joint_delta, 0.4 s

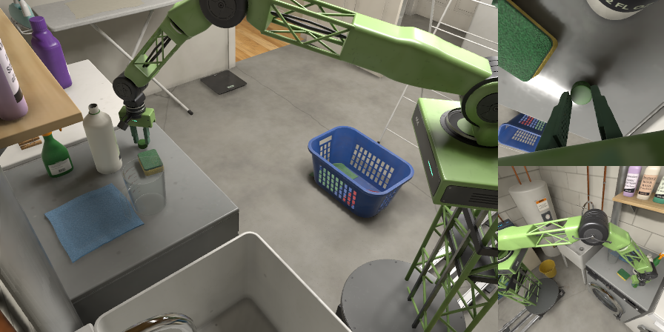R joints 8 74 65 0 41 -99, 1064 -146 18, 0 1 -100, 100 1 0, 31. Torso joints 897. Base. Camera 530 935 935, 10 -74 -66, -99 -15 2

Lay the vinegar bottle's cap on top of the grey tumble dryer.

R499478532501462539550 B500500500
